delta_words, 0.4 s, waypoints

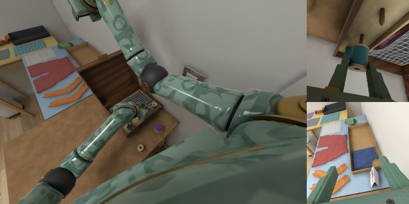R -275 142 537, -60 48 64, 73 0 68, 73. L -44 524 318, 38 74 56, -83 0 56, 31. Base. Camera 620, 0 82 57, 100 0 0

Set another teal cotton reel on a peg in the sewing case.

R right 0 L down 6 close 2 B500500500
